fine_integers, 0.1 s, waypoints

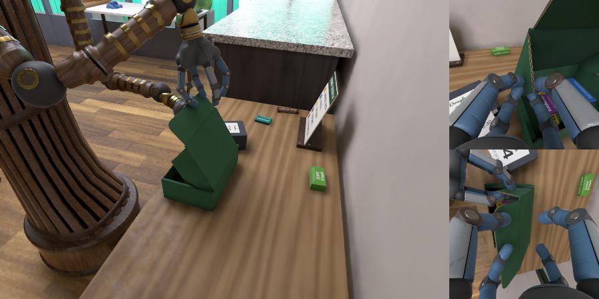R 771 -37 1095, 26 0 -97, 67 -72 18, 73, tips 0 -45 178, 47 0 179, 0 47 179, -47 0 178. L 766 26 936, 91 -36 -21, -10 -67 73, 5, tips 0 13 179, 12 0 178, 2 -12 179, -12 1 178. Base. Camera 1023 -759 1465, -20 77 -60, 96 28 3
77098,-3653,109494,27951,11331,3688,7304,0,-4533,17816,4737,-2,17898,17,4730,17888,-4675,39,17845,76597,2617,93552,19476,4640,13285,506,0,1292,17879,1239,-23,17801,170,-1174,17855,-1227,73,17830,0,0,0

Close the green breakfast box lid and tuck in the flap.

75466,-3685,106039,27885,11452,3691,7435,0,-4740,17886,4745,-2,17892,17,4741,17882,-4738,13,17862,76802,2596,93672,19472,4564,13204,0,200,-212,16980,-342,908,16809,-829,287,16976,94,-767,16994,8,1,5
